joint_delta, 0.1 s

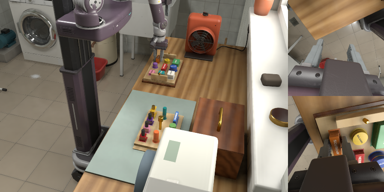R joints -60 83 -5 83 1 20 -33, 283 199 895, 0 0 -100, 100 3 0, 28. L joints 58 26 33 106 0 16 -94, 233 470 1061, 0 -1 -100, -58 -82 1, 60. Torso joints 919. Base. Camera 641 -1259 1722, -23 77 -60, 95 30 1

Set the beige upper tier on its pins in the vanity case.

R500496500503500501501505 B500500500
